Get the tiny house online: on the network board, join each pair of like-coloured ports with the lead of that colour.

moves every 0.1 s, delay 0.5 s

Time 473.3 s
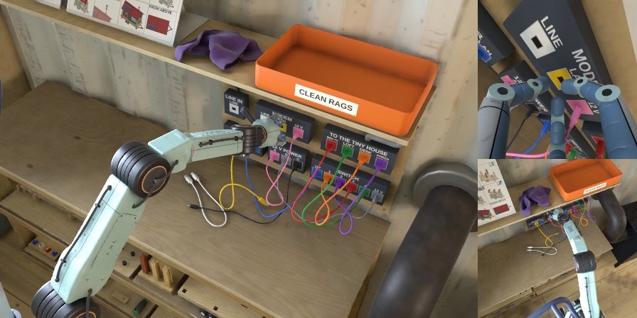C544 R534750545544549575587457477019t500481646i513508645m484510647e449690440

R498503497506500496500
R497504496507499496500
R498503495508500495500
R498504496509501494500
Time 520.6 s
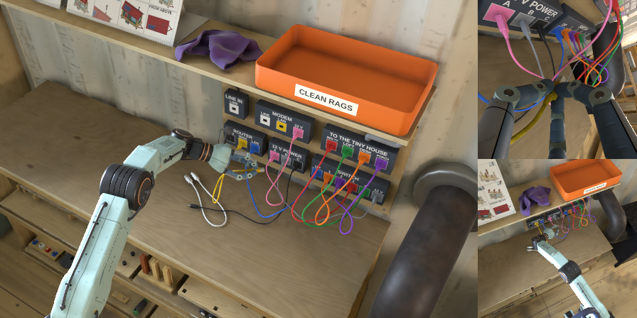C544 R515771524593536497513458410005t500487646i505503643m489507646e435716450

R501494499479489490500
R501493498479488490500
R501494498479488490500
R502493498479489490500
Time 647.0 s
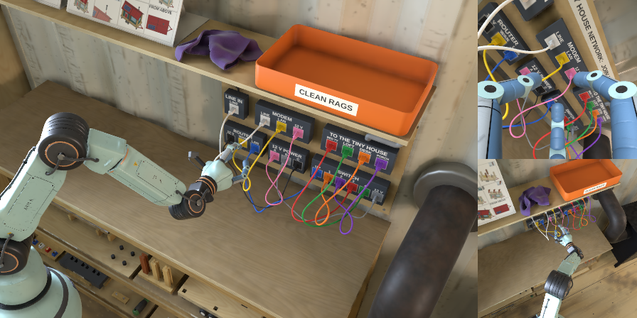C544 R501745506551511585577451460045t500470646i527516647m474516646e406679450

R496500487
hold
hold
hold
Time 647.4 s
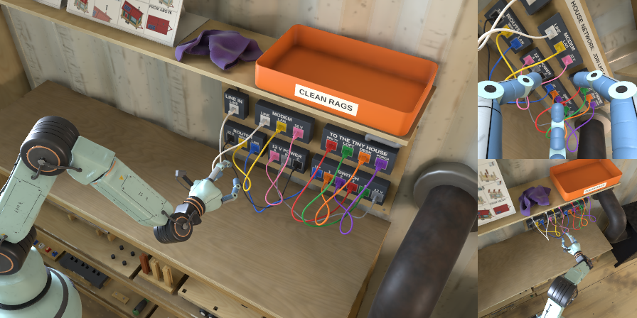C544 R494744487551511585577451460045t500470646i527516647m474516646e402676443

hold
hold
hold
hold
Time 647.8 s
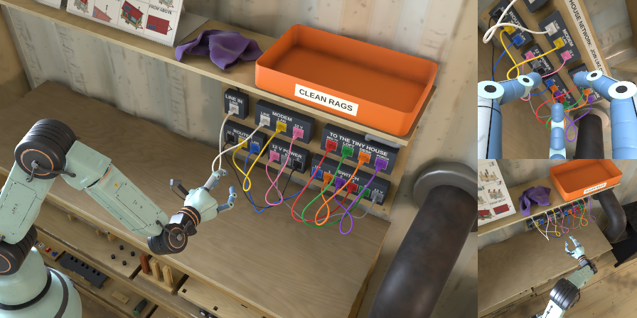C544 R492743480551512585578451461045t500470646i527516647m474516646e401675440

hold
hold
hold
hold
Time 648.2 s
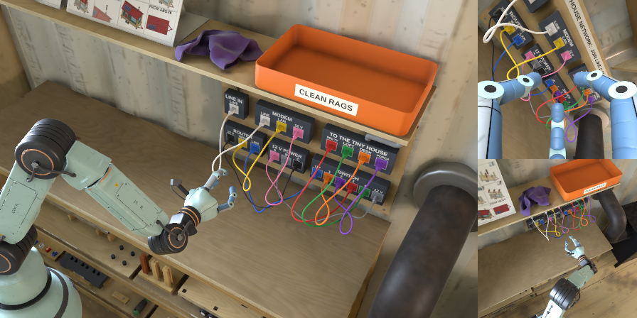C544 R493743480551512585578451461045t500470646i527516647m474516646e401675440

hold
hold
hold
hold
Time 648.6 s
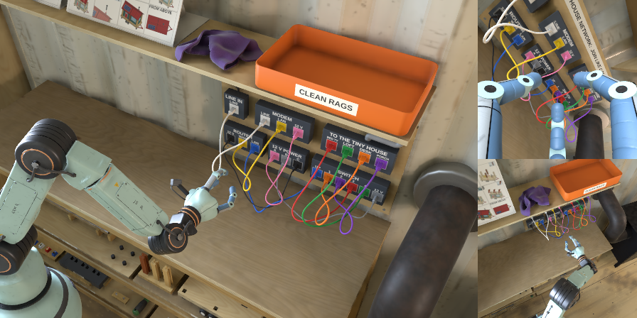C544 R493743480551512585578451461045t500470646i527516647m474516646e401675440

done
